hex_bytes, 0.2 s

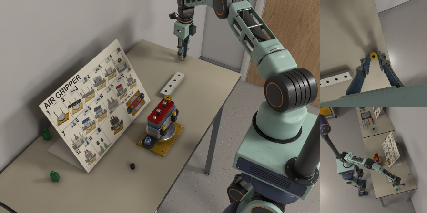R 122 1016 1330, 0 100 0, 55 0 84, 25. Base. Camera 1054, 1 72 69, 100 -1 0

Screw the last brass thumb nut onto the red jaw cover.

7F47DA7688027FE7C7E04800800800
